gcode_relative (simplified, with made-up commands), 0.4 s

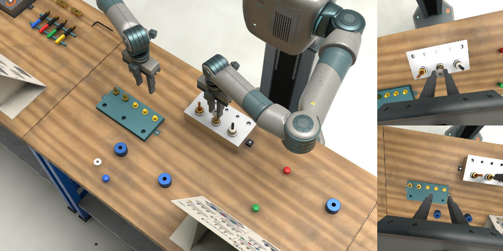R 552 -241 211, 0 0 -100, 0 100 0, 48. L 452 -5 138, 0 0 -100, 4 100 0, 25. Base. Camera 1227 569 1701, -37 -34 -86, -62 78 -4

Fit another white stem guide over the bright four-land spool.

T2 G91 G1 X-0.2 Y0.0 Z-32.1 A0.0 B0.0 C0.0 S0.3
